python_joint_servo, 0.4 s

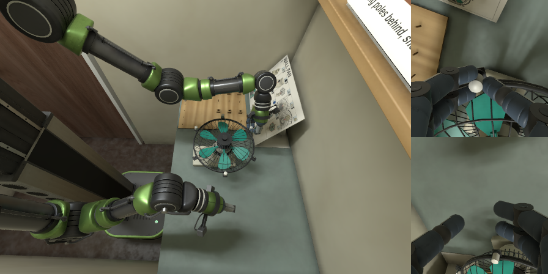R joints -11 -3 126 -14 -65 -158, 544 -159 236, 34 7 -94, -93 18 -32, 30, tips 0 -24 146, 12 23 147, -12 23 147. L joints 3 40 60 34 -94 105, 698 199 179, -7 9 -99, 22 -97 -10, 4, tips 0 11 146, 12 -10 147, -12 -10 147. Torso joints 708. Base. Camera 498 -269 877, -1 51 -86, 100 3 0
right.servo_j([-0.186, -0.058, 2.191, -0.248, -1.127, -2.755])
right.gripper.move(0.030)
right.move_thumb(0.000, -0.024, 0.146)
right.move_index(0.012, 0.023, 0.147)
right.move_middle(-0.012, 0.023, 0.147)
left.servo_j([0.044, 0.703, 1.040, 0.597, -1.645, 1.841])
left.gripper.move(0.004)
left.move_thumb(0.000, 0.011, 0.146)
left.move_index(0.012, -0.010, 0.147)
left.move_middle(-0.012, -0.010, 0.147)
torso.move(0.708)
base.move(0.000, 0.000, 0.000)

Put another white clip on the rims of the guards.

left.servo_j([0.045, 0.702, 1.043, 0.597, -1.648, 1.842])
left.gripper.move(0.012)
left.move_thumb(0.000, 0.015, 0.146)
left.move_index(0.012, -0.015, 0.147)
left.move_middle(-0.012, -0.015, 0.147)
